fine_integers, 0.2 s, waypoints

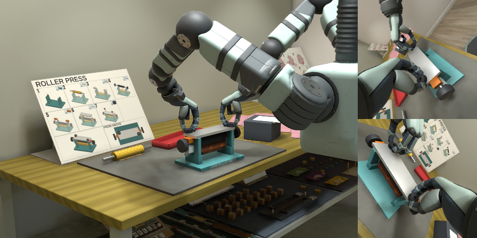R 462 -68 126, 0 0 -100, 99 11 0, 18, tips 13 25 104, 20 56 105, 5 55 104, -8 34 53. L 518 78 128, -1 0 -100, 9 100 0, 18, tips 11 -25 104, 21 -54 105, 6 -56 105, -8 -34 52. Base. Camera -460 1219 493, 65 -73 -22, -75 -66 -2
46218,-6831,12601,20945,23401,-28,1787,1266,2472,10362,1988,5552,10537,489,5486,10440,-837,3363,5278,51754,7825,12835,-1472,-31241,-58,1772,1131,-2480,10401,2088,-5397,10499,559,-5628,10488,-822,-3386,5168,0,0,0

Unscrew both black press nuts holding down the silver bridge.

46186,-6792,12577,14881,27656,-35,302,1393,3827,9967,1876,4363,10264,489,4871,10261,-837,3362,5086,51656,7707,12868,5731,-30799,-112,272,1434,-3963,9965,1914,-4643,10263,524,-4945,10223,-822,-3385,5085,-2,4,3
